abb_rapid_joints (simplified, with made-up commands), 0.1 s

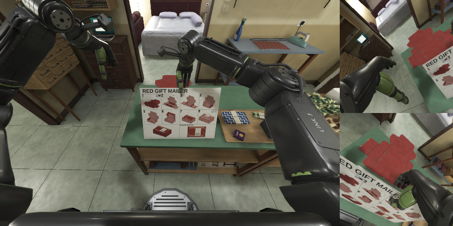R joints 94 15 -83 66 77 -88 50, 585 -51 1060, -34 0 -94, 94 1 -34, 42, tips 15 19 124, 21 75 125, 4 75 125, -12 76 122, -28 78 109. L joints 91 48 -58 99 67 -97 43, 538 244 1186, 0 0 -100, -100 0 0, 96, tips 15 12 123, 21 -106 124, 4 -106 125, -13 -107 122, -28 -104 102. Torso joints 454. Base. Head 0 49. Camera 103 1 1419, 66 0 -75, 0 -100 0
T_ROB_R: MoveAbsJ [93.7,14.8,-82.6,65.8,76.6,-87.6,49.8], v10, fine, tool0;
T_ROB_R: g_MoveTo 41.7;
T_ROB_R: Set_thumb [14.7,18.5,124.4];
T_ROB_R: Set_index [21.0,75.3,125.3];
T_ROB_R: Set_middle [4.1,75.1,125.3];
T_ROB_R: Set_ring [-12.4,75.9,121.8];
T_ROB_R: Set_little [-27.7,78.2,109.2];
T_ROB_L: MoveAbsJ [90.6,48.0,-57.6,99.1,67.3,-96.8,42.9], v10, fine, tool0;
T_ROB_L: g_MoveTo 96.0;
T_ROB_L: Set_thumb [15.1,12.0,123.1];
T_ROB_L: Set_index [21.1,-105.6,124.2];
T_ROB_L: Set_middle [4.0,-106.2,125.3];
T_ROB_L: Set_ring [-12.5,-106.9,121.5];
T_ROB_L: Set_little [-28.1,-104.4,102.2];
Set_torso [453.5];
Set_base [0.0,0.0,0.0];
Set_head [0.0,48.8];

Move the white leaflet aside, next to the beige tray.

T_ROB_R: MoveAbsJ [92.2,16.1,-82.9,69.0,75.7,-87.0,51.8], v150, fine, tool0;
T_ROB_R: g_MoveTo 41.6;
T_ROB_R: Set_thumb [14.7,18.2,124.5];
T_ROB_R: Set_index [20.9,74.5,125.6];
T_ROB_R: Set_middle [4.1,74.7,124.8];
T_ROB_R: Set_ring [-12.4,76.4,121.7];
T_ROB_R: Set_little [-27.5,78.3,109.0];
T_ROB_L: MoveAbsJ [90.5,48.1,-57.6,99.1,67.3,-96.8,42.8], v10, fine, tool0;
Set_base [0.0,0.2,0.0];
